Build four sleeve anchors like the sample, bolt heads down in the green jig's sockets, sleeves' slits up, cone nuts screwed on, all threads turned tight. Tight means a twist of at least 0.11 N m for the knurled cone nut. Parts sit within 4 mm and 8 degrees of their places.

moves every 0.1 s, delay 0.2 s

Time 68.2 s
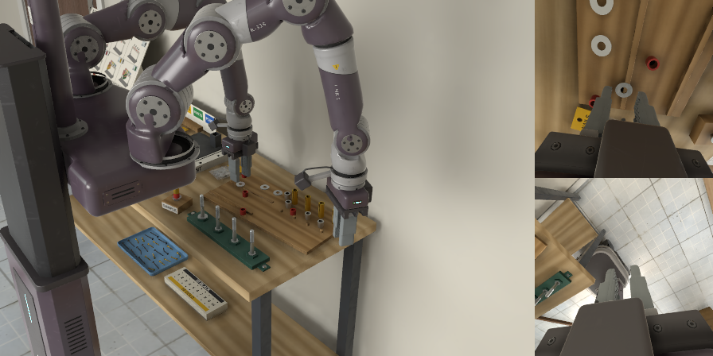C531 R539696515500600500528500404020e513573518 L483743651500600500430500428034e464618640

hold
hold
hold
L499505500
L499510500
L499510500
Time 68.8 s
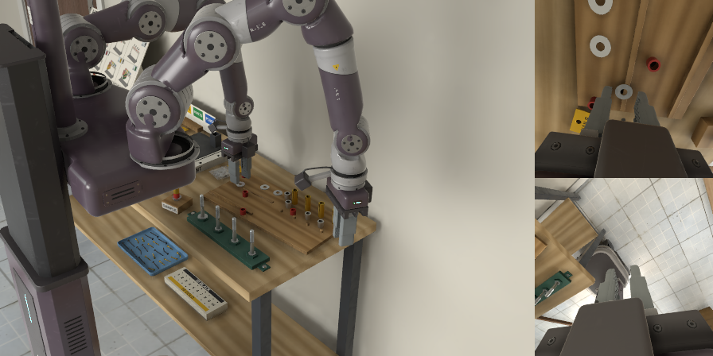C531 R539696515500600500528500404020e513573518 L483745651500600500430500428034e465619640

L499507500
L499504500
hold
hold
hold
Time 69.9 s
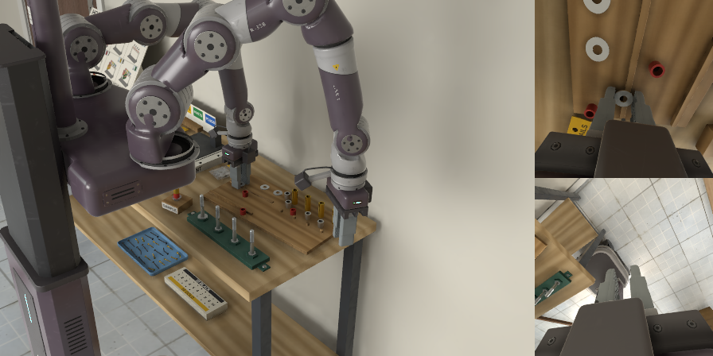C531 R539696515500600500528500404020e513573518 L483748651500600500430500428025e465623640

L497472494
L495463483
L493465469
L490475455
L489484447
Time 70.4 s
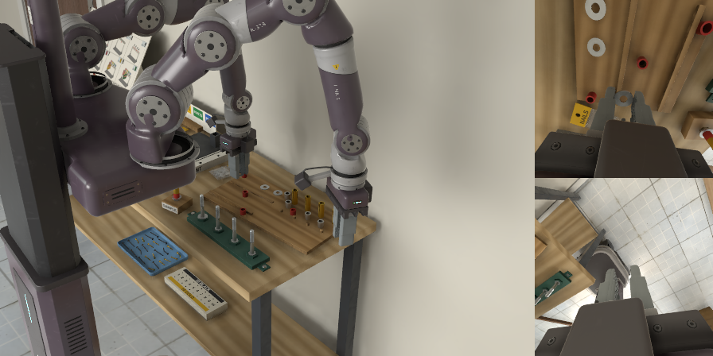C531 R539695515500600500528500404020e513573518 L482734645500600501430501428025e465608636

L488488444
L488489444
L488490444
L488490444
L489490445
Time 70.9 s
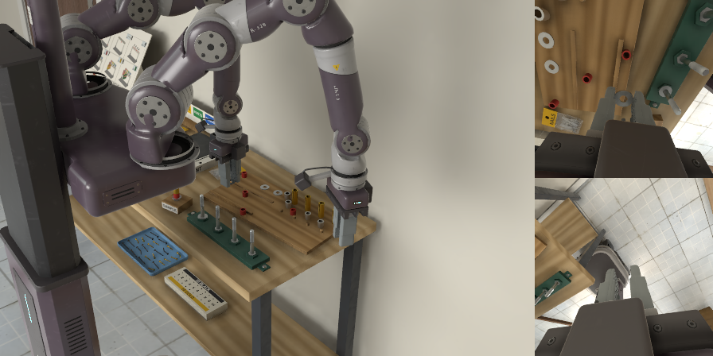C531 R539696515500600500528500404020e513573518 L475727614500600501430501428025e470600615

L490493453
L492497465
L495499479
hold
L499500499
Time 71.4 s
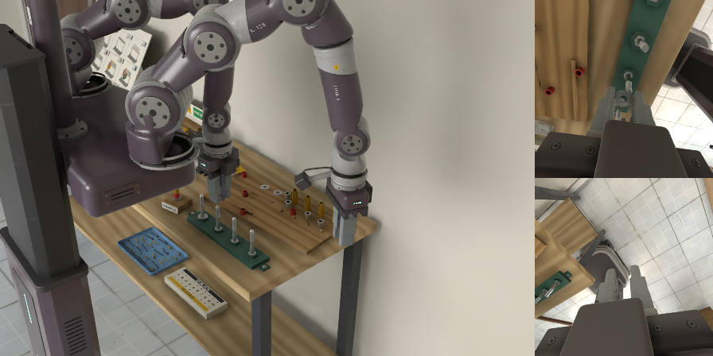C531 R539696515500600500528500404020e513573518 L472724596500600501430500428025e470597595

hold
hold
hold
L496503501
Re499500500 L495507502e506507502
L495508502
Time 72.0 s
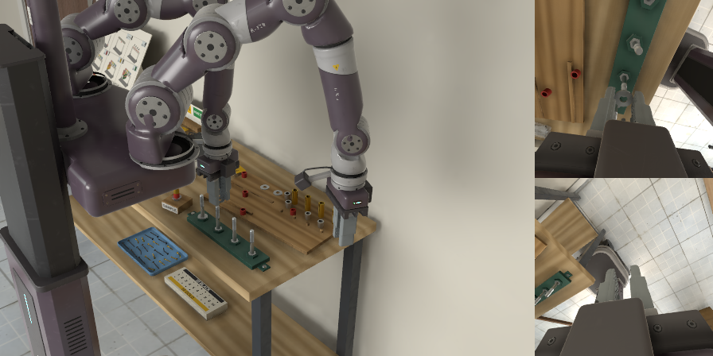C531 R539696515500600500528500404020e513573518 L471726595500600500430500428025e470597595

L496507502
L498506501
L499505500
L499505500
L499507500
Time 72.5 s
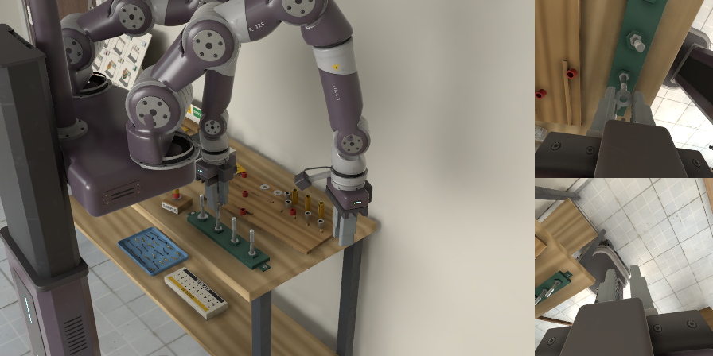C531 R539696515500600500528500404020e513573518 L471729596500600500430500428025e472601596

L499512500
L498517500
L499523500
L499526500
L499522500
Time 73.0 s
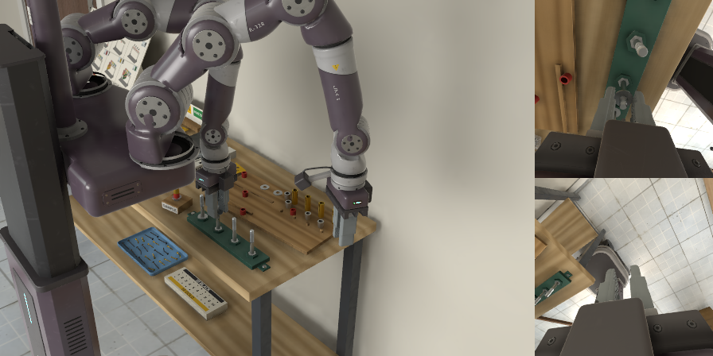C531 R539696515500600500528500404020e513573518 L470737596500600500430500428025e474609596

L499516500
L499511500
L499507501
L499503501
hold
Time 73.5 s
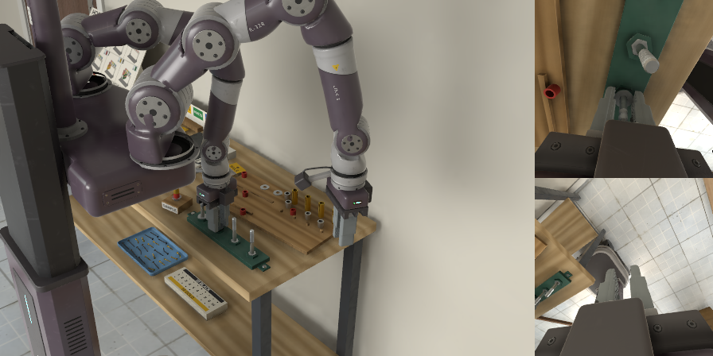C531 R539695515500600500528500404020e513573518 L470746596500600500430500428025e475618596

hold
hold
L499499500500500500510
L499499500500500500508
hold
hold
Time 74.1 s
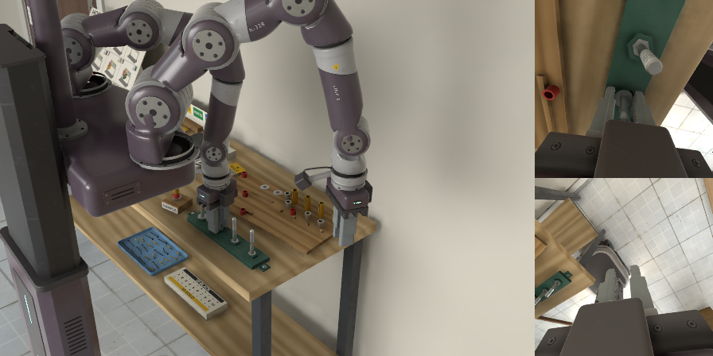C531 R539696515500600500528500404020e513573518 L470746596500600500430500428035e475618596

L499494500
L498484500
L499470500500498499500
L499457500500495500500
L504455510499490500500
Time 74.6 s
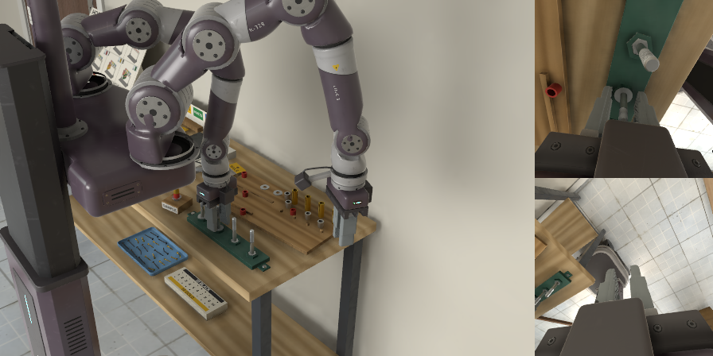C531 R539696515500600500528500404020e513573518 L471739596500600500431500428033e474612596

L512463526499485500500
L519477540500481501500
L525490548501480501500
L527499550500480500500
L528501551500480500500
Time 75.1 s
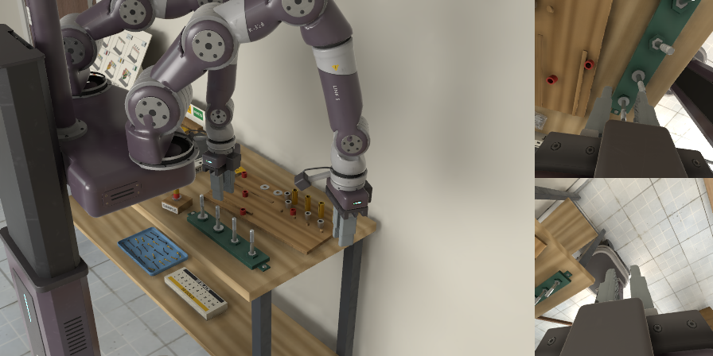C531 R539695515500600500528500404020e513573518 L477724607500600500449500414033e470597609

L528501551500480500500
L527501552501479499500
L526505551501480499500
L525512549501480500500
L521523541501482500500
